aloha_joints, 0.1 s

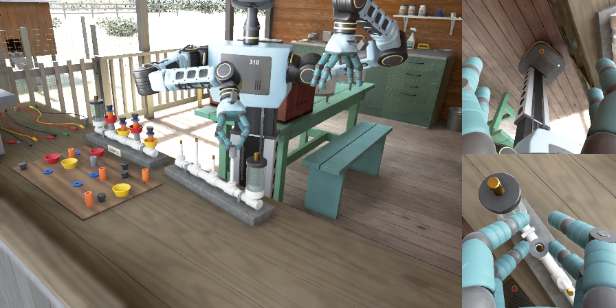R joints 82 15 -80 105 -132 80 -28, 508 83 1084, 58 29 -76, 45 -89 0, 18, tips 18 -17 131, 19 17 131, -19 17 131, -19 -17 131. L joints 160 72 -123 110 -59 115 -11, 349 341 1254, 0 0 -100, 64 -77 0, 112, tips 19 66 131, 19 -66 131, -19 -66 131, -19 66 131. Torso joints 750. Base. Camera 1413 355 1465, -88 -27 -40, -31 95 3
[2.795, 1.257, -2.154, 1.924, -1.033, 2.007, -0.193, 1.00, 0.019, 0.066, 0.131, 0.019, -0.066, 0.131, -0.019, -0.066, 0.131, -0.019, 0.066, 0.131, 1.428, 0.270, -1.394, 1.832, -2.295, 1.392, -0.487, 0.16, 0.018, -0.017, 0.131, 0.019, 0.017, 0.131, -0.019, 0.017, 0.131, -0.019, -0.017, 0.131, 0.750, 0.000, 0.000, 0.000]

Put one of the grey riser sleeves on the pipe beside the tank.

[2.795, 1.257, -2.155, 1.924, -1.033, 2.007, -0.194, 1.00, 0.019, 0.066, 0.131, 0.019, -0.066, 0.131, -0.019, -0.066, 0.131, -0.019, 0.066, 0.131, 1.390, 0.279, -1.431, 1.835, -2.343, 1.356, -0.471, 0.16, 0.018, -0.017, 0.132, 0.019, 0.017, 0.132, -0.019, 0.010, 0.129, -0.019, -0.010, 0.129, 0.750, 0.000, 0.000, 0.000]
